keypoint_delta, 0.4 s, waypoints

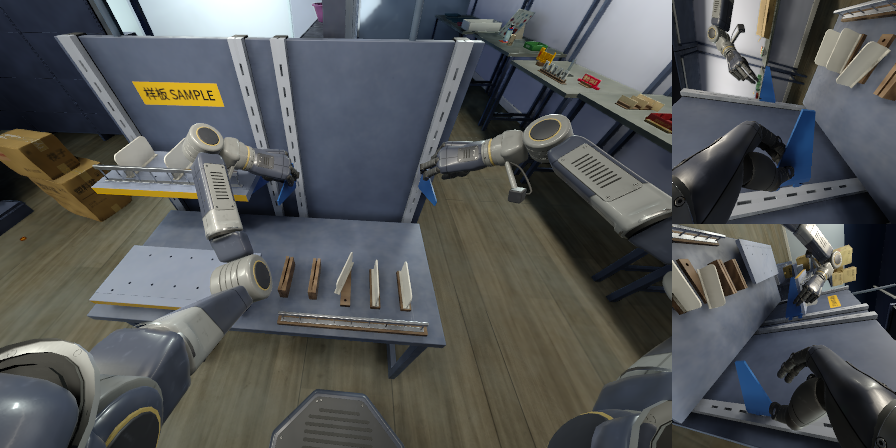R 275 379 525, -4 80 60, -100 -8 4, 36, tips 15 22 124, 23 72 125, 7 73 125, -10 40 66, -22 40 59. L -143 415 551, 14 80 58, -99 8 12, 0, tips 15 -40 125, 24 -54 125, 6 -53 125, -10 -42 56, -22 -42 51. Base. Camera 685, 0 74 67, 100 0 0

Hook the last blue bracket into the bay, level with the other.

R500500500495500500504500500t500500500i500500500m500500500r500500500l500499501 L502499522500499501500500501t501490496i499504498m500506497r500500501l500500500 B500500500
